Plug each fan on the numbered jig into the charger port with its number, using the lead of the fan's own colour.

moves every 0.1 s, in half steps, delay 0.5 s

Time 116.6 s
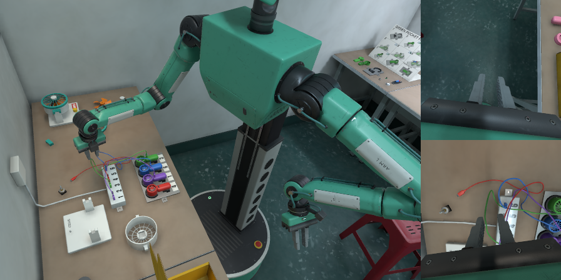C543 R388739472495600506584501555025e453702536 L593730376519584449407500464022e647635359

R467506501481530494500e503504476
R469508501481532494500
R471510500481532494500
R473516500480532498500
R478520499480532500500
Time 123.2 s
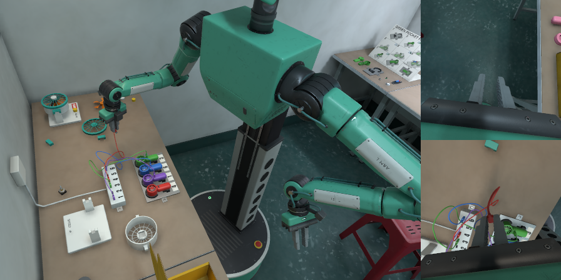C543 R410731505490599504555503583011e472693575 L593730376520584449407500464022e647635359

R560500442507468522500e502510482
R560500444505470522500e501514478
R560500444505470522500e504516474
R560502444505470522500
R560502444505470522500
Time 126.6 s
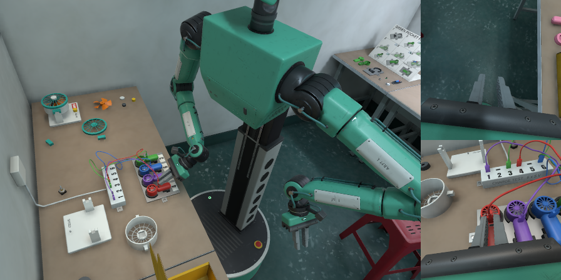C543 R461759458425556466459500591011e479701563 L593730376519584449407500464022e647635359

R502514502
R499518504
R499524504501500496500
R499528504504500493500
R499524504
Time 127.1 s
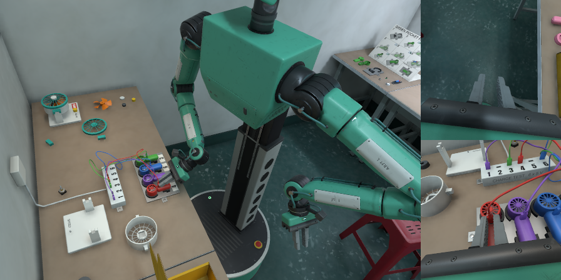C543 R462762458424555466459500591011e479702562 L593730376519584449407500464022e647635359

hold
R499510504503498497500
R499504504
R499498504500500498500
R499494504
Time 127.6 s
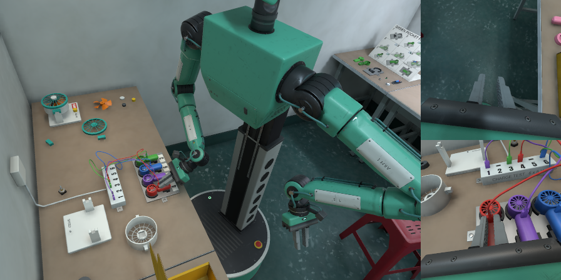C543 R462763458423555466459500591011e480702561 L593730376519584449407500464022e647635359

R500492502
hold
R500498502500500500500
hold
hold
R500504502
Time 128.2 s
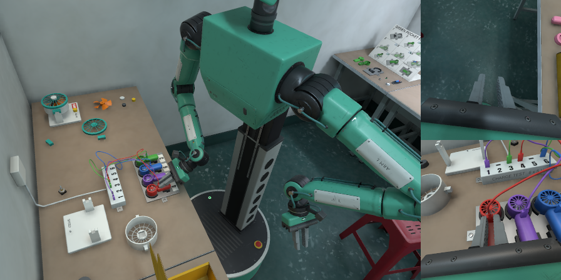C543 R462763458424555466459500591011e480702562 L593730376519584449407500464022e647635359

R502508502500500500511
R502508502
hold
hold
R500498502
R507490506
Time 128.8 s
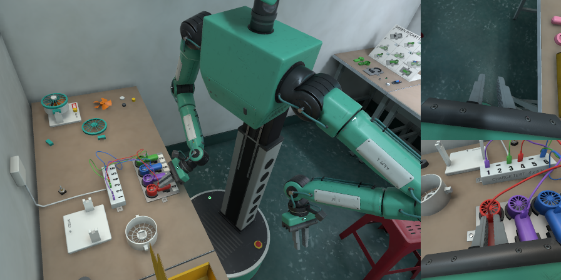C543 R462763458424556466459500591022e480702561 L593730376519584449407500464022e647635359

R514478509
R526460514
R530444515500500500505 L500498502500500500540
R526428514 L500498502500500500540
R518416510500500500528 L500498502500500500540
R515408507 L499498504500500500540
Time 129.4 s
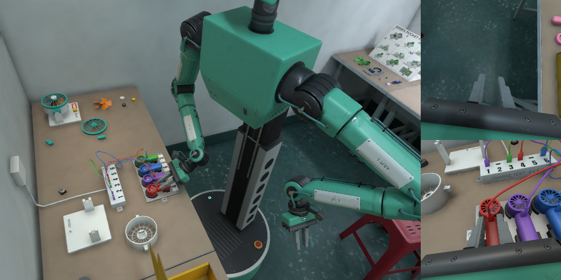C543 R463763458424556466459500591022e480702562 L593730376519584449407500464022e647635359

R515404507500500502531 L499498504500500500540
R517404508 L500498502500500500540
R514408509500500502518 L502498502500500500540
R513430507 L500498502498500500528
R509454506
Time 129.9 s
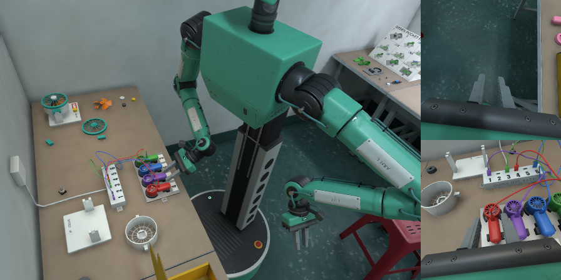C543 R469745461424556466459500591051e482700568 L593730376519584449407500464022e647635359

R503478503 L500500502500500500500
hold
L500498502
hold
hold
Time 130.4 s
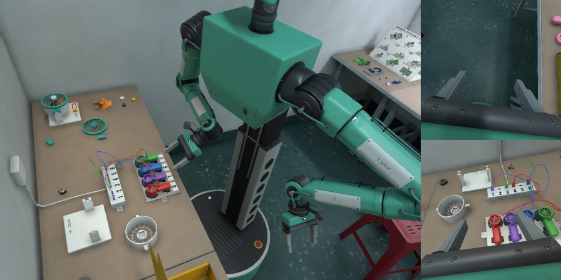C543 R473724463424556466459499591090e485699570 L593730376520584449407500464090e647636359

hold
hold
L499498504
hold
hold
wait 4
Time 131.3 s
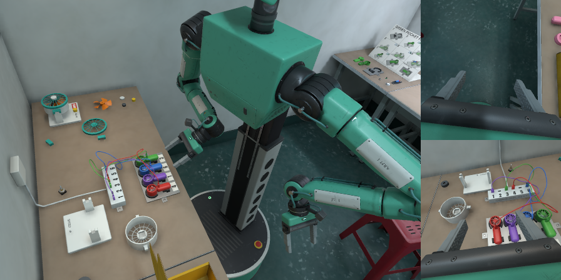C543 R473722463424555466459499591090e486699570 L593730376519584449407500464090e647636359

hold
hold
hold
hold
hold
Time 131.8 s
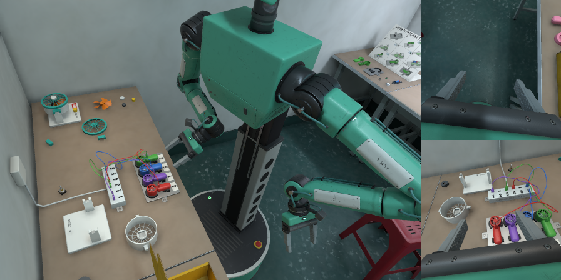C543 R473722463424555466459499591090e486699570 L593730376519584449407500464090e647636359

hold
hold
hold
hold
hold
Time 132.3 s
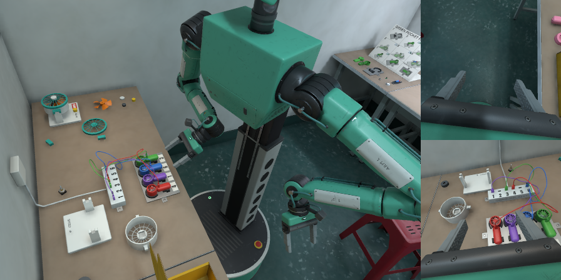C543 R473722463424555466459499591090e486699570 L593730376519584449407500464090e647636359

done
